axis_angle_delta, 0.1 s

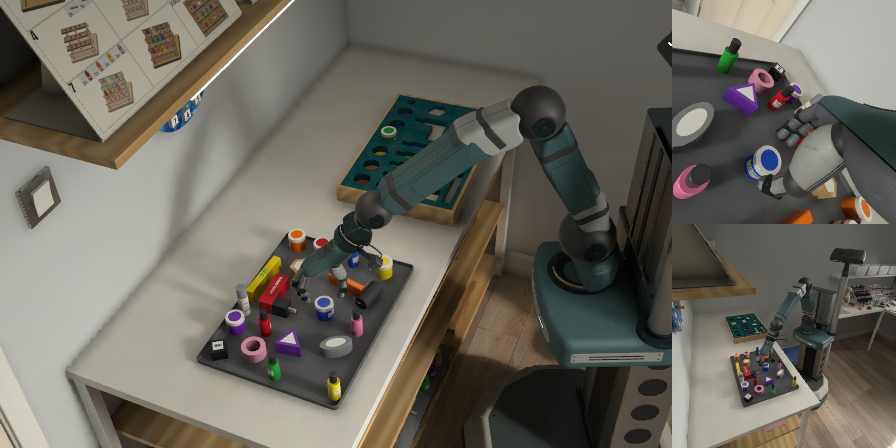R 606 70 68, 0 0 -100, 100 10 0, 54, tips 15 12 124, 21 81 126, 4 82 125. Base. Camera 482 1290 1338, 5 -75 -66, -100 -2 -6

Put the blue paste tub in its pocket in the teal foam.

position: 0.0 0.0 -0.9; rotation: 0.87 0.35 0.34 0.1; gripper: 4.8; thumb: 0.1 0.6 0.0; index: 0.0 -0.4 0.0; middle: 0.0 -0.2 0.0
base: 0.0 0.0 0.0
